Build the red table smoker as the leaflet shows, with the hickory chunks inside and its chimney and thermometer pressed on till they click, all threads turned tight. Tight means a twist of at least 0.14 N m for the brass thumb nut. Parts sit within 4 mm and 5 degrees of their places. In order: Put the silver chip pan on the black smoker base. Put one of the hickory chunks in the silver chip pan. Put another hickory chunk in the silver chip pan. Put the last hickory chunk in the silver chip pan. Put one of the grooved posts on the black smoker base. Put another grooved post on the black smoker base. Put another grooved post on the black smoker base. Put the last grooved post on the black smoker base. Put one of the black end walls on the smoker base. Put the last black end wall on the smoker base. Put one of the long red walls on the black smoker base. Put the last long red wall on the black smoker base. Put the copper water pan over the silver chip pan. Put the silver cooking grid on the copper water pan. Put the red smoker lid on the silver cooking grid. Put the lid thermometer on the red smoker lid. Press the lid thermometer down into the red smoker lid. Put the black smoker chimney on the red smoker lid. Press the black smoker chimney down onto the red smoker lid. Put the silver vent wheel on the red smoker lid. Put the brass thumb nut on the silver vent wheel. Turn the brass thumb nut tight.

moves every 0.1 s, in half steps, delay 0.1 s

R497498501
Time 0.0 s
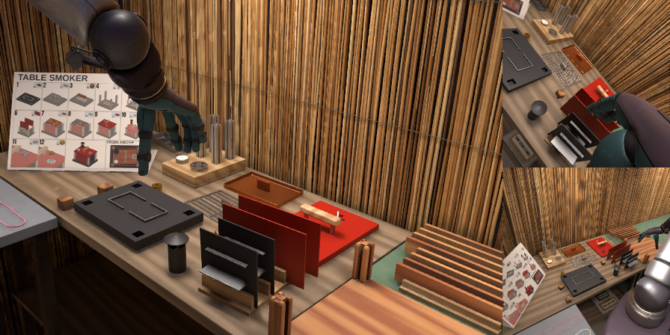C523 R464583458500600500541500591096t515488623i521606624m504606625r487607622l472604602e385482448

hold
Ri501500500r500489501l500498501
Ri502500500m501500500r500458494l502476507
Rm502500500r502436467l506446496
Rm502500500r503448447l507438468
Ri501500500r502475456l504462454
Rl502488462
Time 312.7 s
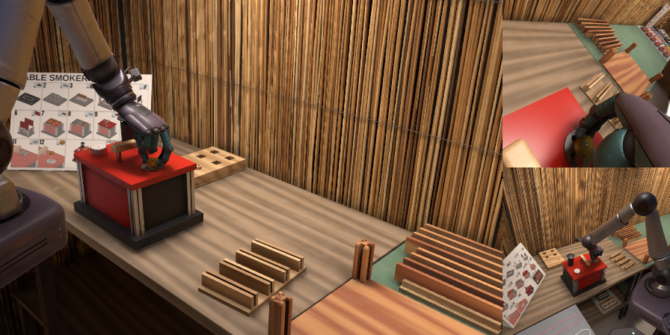C523 R445617540500600500593499464016t511530624i524558624m508565626r490543556l478542551e412501487

R502498496500498500500
Rt515530487i498492497m498479490
R500498496
hold
hold
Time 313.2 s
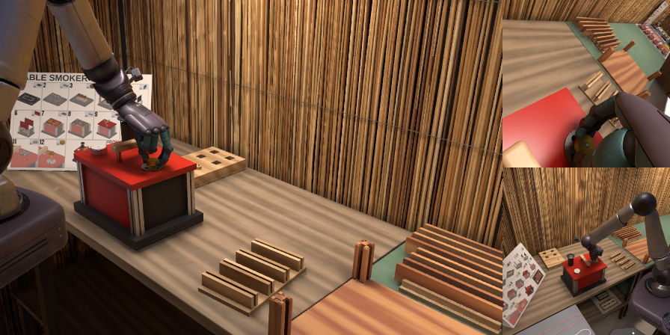C523 R445617540500600499593499463017t512530624i524558624m509565626r490543556l478542551e412501487

Rt511522493i498494498m497484494
Rt503506499i499498500m499495499
Rt500499500i500501500m500501500
Rt500497500i500503500m501503500
Rt501495500i500507500m500505500
Rt502487500i501517500m499513499r500499502l500499504
Rt503489500i500519500m498509499r500498506l500499503
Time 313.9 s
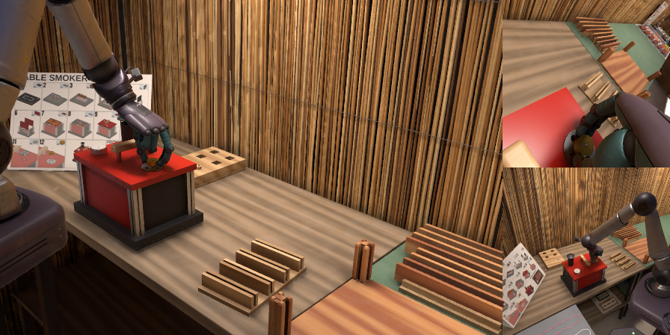C523 R445617539501600499593499463026t512525624i524564625m509570626r490543556l478542551e412501487

Rt502493500i500511500m498505499r500498504l501498506
Ri499502500r500498506l501499504
Rm499499500r500499505l500500503
Rl500500502
hold
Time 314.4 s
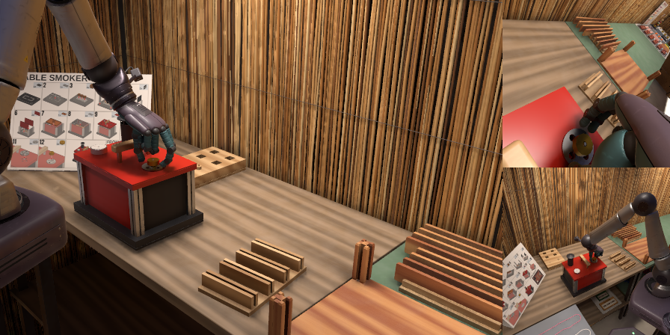C523 R445617539500600499593499463046t514516624i524577625m507577625r490540564l478540558e412501487

Rr500500502
Rr500500501l501500501
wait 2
R501494498
R501482498
R501462498
R501438498
R500418496
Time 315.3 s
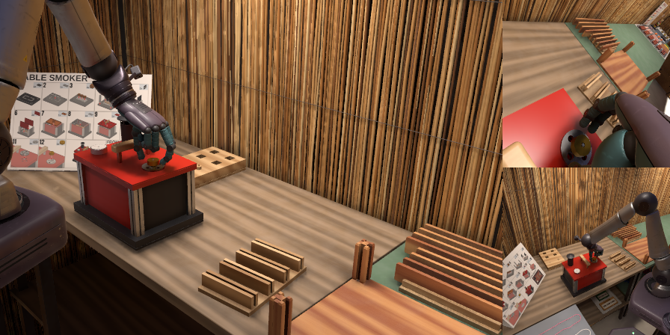C523 R445615540501600500593499463045t514516624i524577625m507577625r490540566l479540559e411500485

R495400485
R489392474
R477398451
R468412430
R463432422
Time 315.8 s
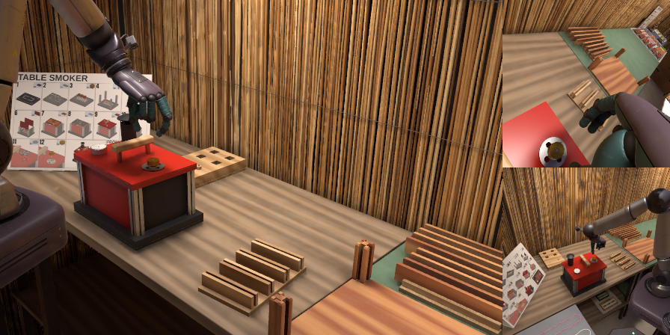C523 R443596537500600500593500463045t514516624i524577625m507577625r490540566l479540559e407493472

R464448424
R471464438
R480474455
R488484471
hold
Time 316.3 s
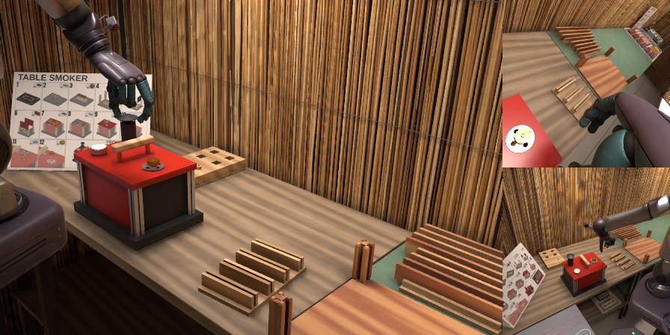C523 R436585524501600500593499463045t514516624i524577625m507577625r490540566l479540559e399488456

hold
hold
hold
hold
hold
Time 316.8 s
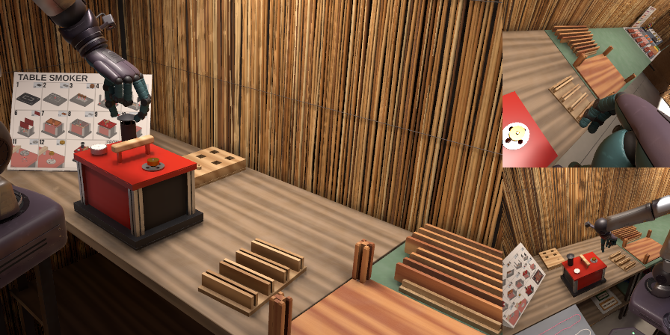C523 R435584522500600500593499463045t514516624i524577625m507577625r490540566l479540559e398488454

hold
hold
hold
hold
hold
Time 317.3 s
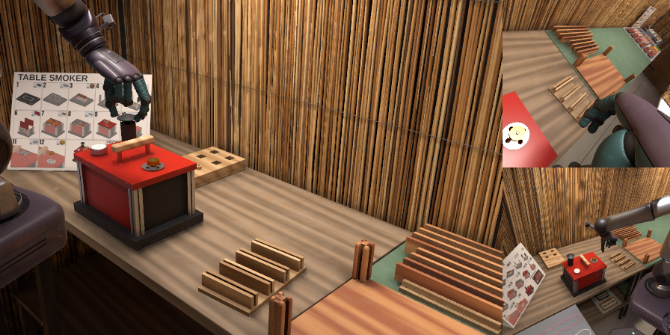C523 R435584522500600500593499463045t514516624i524577625m507577625r490540566l479540559e398488454

done
